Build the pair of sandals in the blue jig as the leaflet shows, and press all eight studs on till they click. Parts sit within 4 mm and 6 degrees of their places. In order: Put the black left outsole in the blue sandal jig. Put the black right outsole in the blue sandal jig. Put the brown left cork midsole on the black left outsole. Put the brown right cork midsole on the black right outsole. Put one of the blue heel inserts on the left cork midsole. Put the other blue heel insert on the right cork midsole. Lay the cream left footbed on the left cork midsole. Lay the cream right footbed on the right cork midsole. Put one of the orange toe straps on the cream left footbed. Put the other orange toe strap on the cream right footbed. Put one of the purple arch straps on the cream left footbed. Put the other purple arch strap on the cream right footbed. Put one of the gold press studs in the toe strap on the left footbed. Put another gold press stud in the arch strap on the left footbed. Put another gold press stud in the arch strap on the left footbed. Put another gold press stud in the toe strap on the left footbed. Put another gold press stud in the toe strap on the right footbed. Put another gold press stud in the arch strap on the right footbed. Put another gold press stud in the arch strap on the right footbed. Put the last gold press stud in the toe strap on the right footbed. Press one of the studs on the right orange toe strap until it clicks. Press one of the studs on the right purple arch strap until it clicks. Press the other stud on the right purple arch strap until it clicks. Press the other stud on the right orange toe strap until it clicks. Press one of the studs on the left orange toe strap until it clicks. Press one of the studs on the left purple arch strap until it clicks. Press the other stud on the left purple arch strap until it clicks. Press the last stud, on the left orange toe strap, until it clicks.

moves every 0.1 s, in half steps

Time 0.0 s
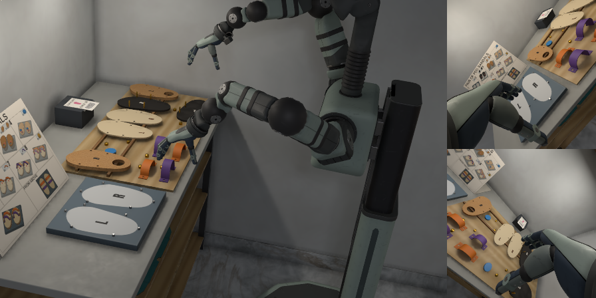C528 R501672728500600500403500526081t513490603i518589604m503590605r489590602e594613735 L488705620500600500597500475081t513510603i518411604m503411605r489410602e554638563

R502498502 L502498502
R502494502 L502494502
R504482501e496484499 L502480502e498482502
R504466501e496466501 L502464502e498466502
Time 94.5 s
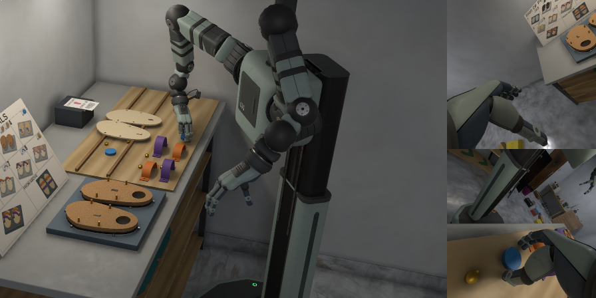C528 R489750744500600500532500405055t513506604i520573605m506573605r491534556e477639747 L523682531500600500594500533081t513510603i518411604m503410605r489410602e543589583

Rt500505500i500494500m500495500
Rt500505500m500495500
Rt500505500i500495500m500495500
Rt500504500i500495500m500495500
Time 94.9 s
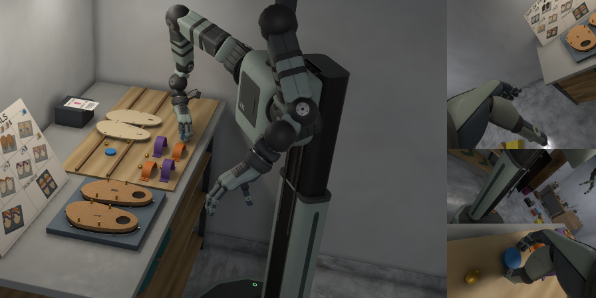C528 R489750744500600500532500405044t513511604i520567605m505568605r491534556e477639747 L523682531500600500594500533081t513510603i518411604m503410605r489410602e543589583

Rt500504500i500495500m500495500
Rt500504500i500495500m500495500
Rt500504500i500495500m500495500
Rt500504500i500498500m500495500
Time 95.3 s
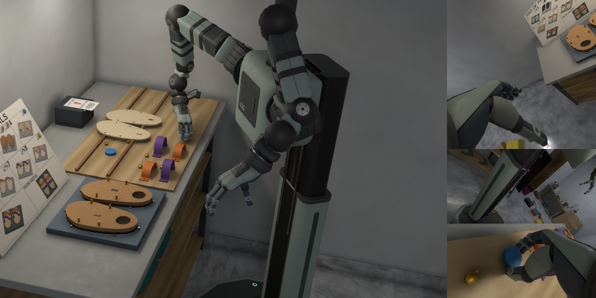C528 R489750744500600500532500405035t513514604i520562605m505562605r491534556e477639747 L523682531500600500594500533081t513510603i518411604m503410605r489410602e543589583

Rt500499500i500501500m500495500
Rm500495500
Rt500501500i499499500m500499500
Rt500507499i499496499m500499499r500500499
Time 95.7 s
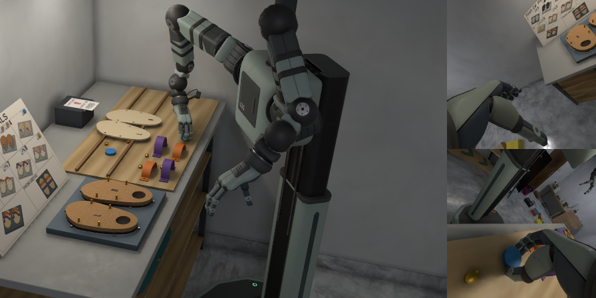C528 R489750744500600500532500405035t513513605i520563605m505558606r491534556e477639747 L523682531500600500594500533081t513510603i518411604m503410605r489410602e543589583

Rt500509499r500500497
Rt500506499
Rt501506499i500497500m500498499
R503496499m500497499r500500498
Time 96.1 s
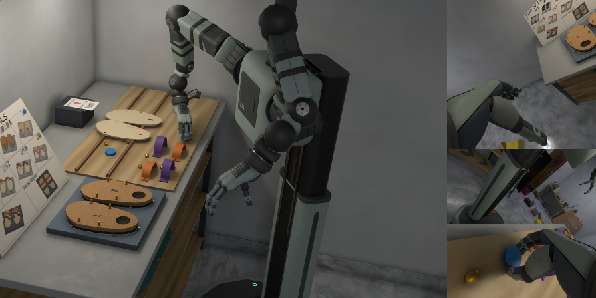C528 R489750744500600500532500405033t512515604i520562605m505559605r491534553e477639747 L523682531500600500594500533081t513510603i518411604m503410605r489410602e543589583

R503492499i500496500r500500498
R500478496r500500498
R499458493t500506499r500501498
R487442473500502500500
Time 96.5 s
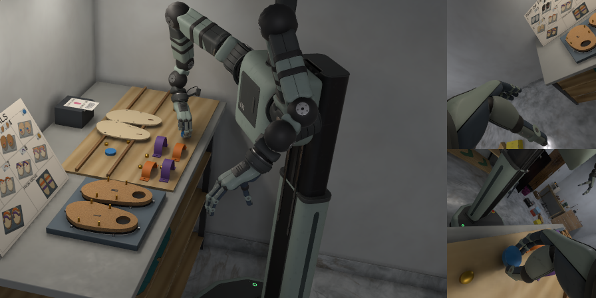C528 R489746743500600500532500405032t513515604i520561605m506559605r491534550e477635744 L523682531500600500594500533081t513510603i518411604m503410605r489410602e543589583

R473436439501506498500
R458442410500510500500r500501499
R452456394500510500500
R451466390500512500500
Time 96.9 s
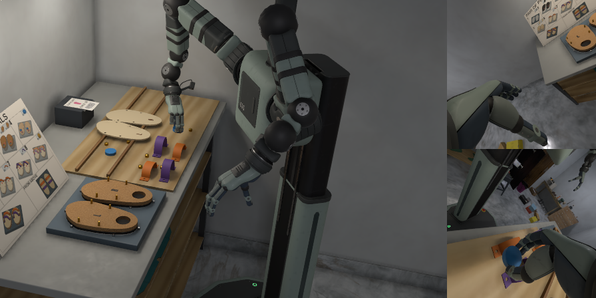C528 R480734726500600500526500404032t512515604i520561605m506559605r491535549e476622732 L523682531500600500594500533081t513510603i518411604m503410605r489410602e543589583

R453474386500512500500
R456480385498512499500
R456484383498512499500
R460488380500512500500t501508499i499496499
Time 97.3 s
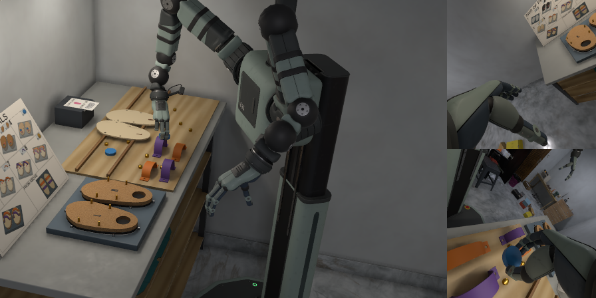C528 R470730701501600500517500402032t512515604i520561605m506559605r491536549e474616721 L523682531500600500594500533081t513510603i518411604m503410605r489410602e543589583

R462490379499512502500i499495499r500500499
R465492378499512502500t501509499m500497499
R467494379499514502500r500501498
R471498379500514500500
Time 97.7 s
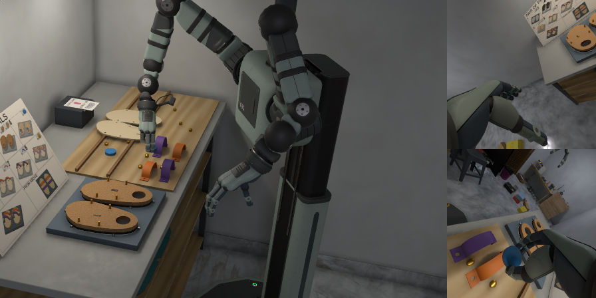C528 R461729675500600500508500400032t512516604i520561605m506559605r491536548e472615707 L523682531500600500594500533081t513510603i518411604m503410605r489410602e543589583

R474500377500512500500
R476502376499512502500
R478502377499514502500
R483506377500514500500
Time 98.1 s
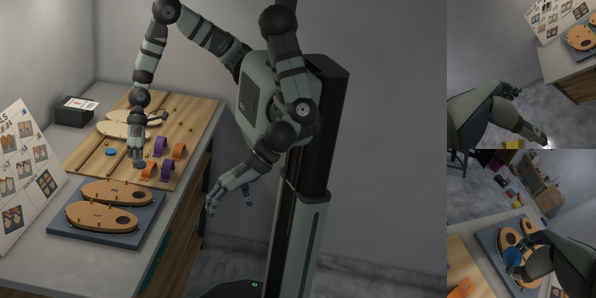C528 R456729651500600500500500400032t512516604i520561605m506559605r491537547e471617690 L523682531500600500594500533081t513510603i518411604m503410605r489410602e543589583

R484508377498512499500
R487510376497512501500
R489512377499514502500
R493518379499512502500
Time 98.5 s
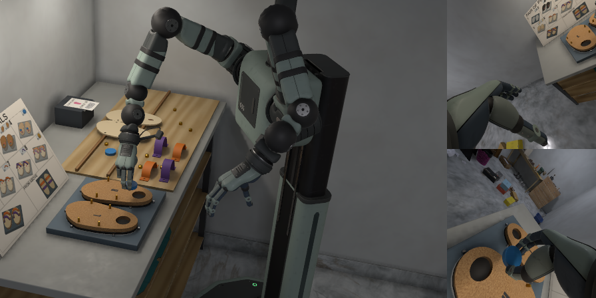C528 R453732620501600500489500401032t512516604i520561605m506559605r491537547e473623674 L523682531500600500594500533081t513510603i518411604m503410605r489410602e543589583

R496524380499512502500
R500530397499510502500e504558448
R500534425499508502500e492562471
R499528459
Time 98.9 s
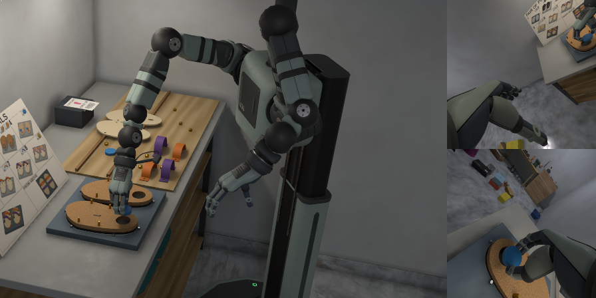C528 R452738598500600500482500402032t512516604i520561605m506559605r491537547e474635662 L523682530500600501594500533081t513510603i518411604m503410605r489410602e543589583

R499512487498502499500
hold
hold
R503498503499500502500
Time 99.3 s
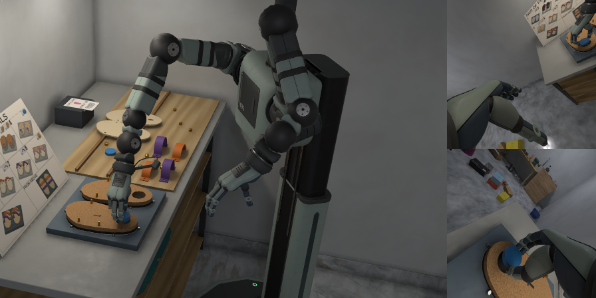C528 R452740596501600499481500402032t512516604i520561605m506559605r491537547e474637661 L523682531500600500594500533081t513510603i518411604m503410605r489410602e544589583

hold
hold
R500502506504500517500e501500496
R499506508507500531500e505498493
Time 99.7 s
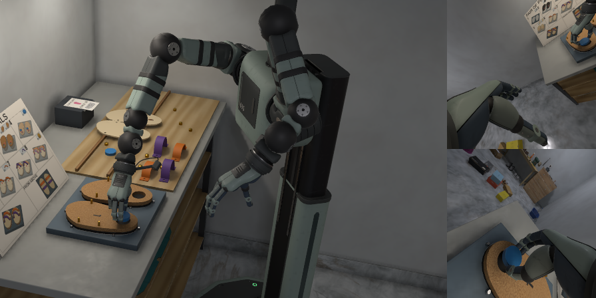C528 R451740596495600500481500402032t512516604i520561605m506559605r491537547e474637661 L523682530500600501594500533081t513510603i518411604m503410605r489410602e544589583

R504510506506500528500e506502490
R506510502504500521500e507506488
R506508500e502508494
R507504503500500504500e495510502
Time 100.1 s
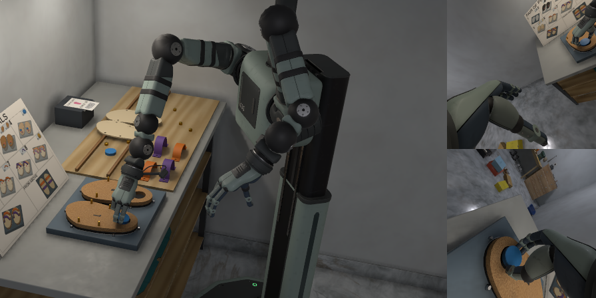C528 R452743596480598504481500402032t512516604i520561605m506559605r491537547e475637659 L523682530500600501594500533081t513510603i518411604m503410605r489410602e544589583

R507500503e493506508
R506500502499500497500e490510509
R499502502497500481500e480518524
R495502502494500465500
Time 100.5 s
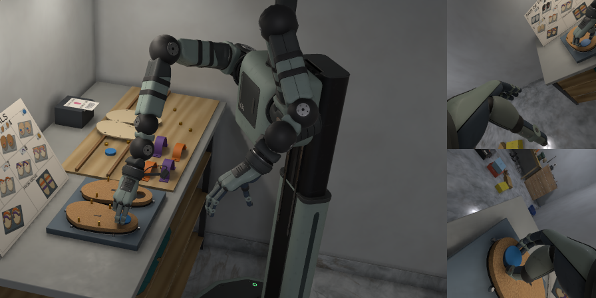C528 R453743596482598504481500402032t512516604i520561605m506559605r491537547e472639663 L523682531500600500594500533081t513510603i518411604m503410605r489410602e543589583

R492504503495500470500
R494504504496500483500
hold
hold
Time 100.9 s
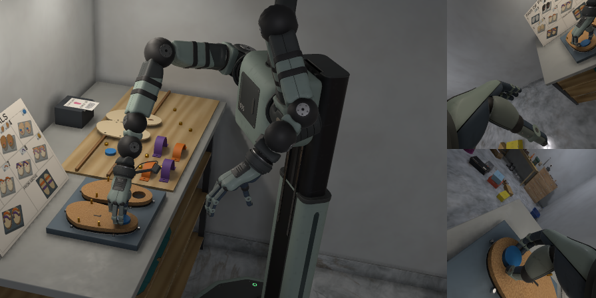C528 R452744596499600500481500402032t512515604i520561605m506558605r491537547e469643667 L523682531500600500594500533081t513510603i518411604m503410605r489410602e544589583

hold
hold
Rt502507499i500496499m500498500
Rt501502500i500499500m500499500
